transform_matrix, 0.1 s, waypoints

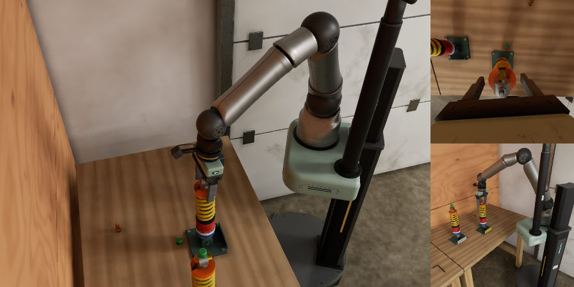R 354 419 268, 8 5 -100, 56 -83 0, 80. Base. Camera 157 1212 1168, 15 -73 -67, -98 -21 0
matrix: 0.828 0.555 0.080 0.354 0.553 -0.832 0.054 0.419 0.096 0.000 -0.995 0.268; gripper: 0.080
base: 0.000 0.000 0.000

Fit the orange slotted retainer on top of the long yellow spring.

matrix: 0.827 0.555 0.091 0.353 0.552 -0.832 0.059 0.418 0.109 0.001 -0.994 0.268
